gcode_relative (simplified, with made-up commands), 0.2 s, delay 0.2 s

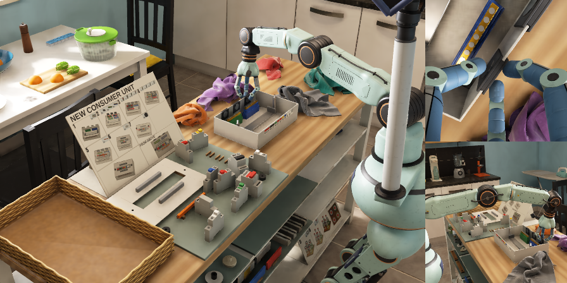R 651 -135 74, -8 22 -97, 100 6 -7, 20, tips 0 -21 147, 14 9 146, -13 8 145. Base. Camera -359 1491 1074, 50 -68 -54, -81 -59 0

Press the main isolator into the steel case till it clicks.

G91 G1 X0.0 Y0.0 Z1.9 A0.0 B0.0 C0.0 S32.8
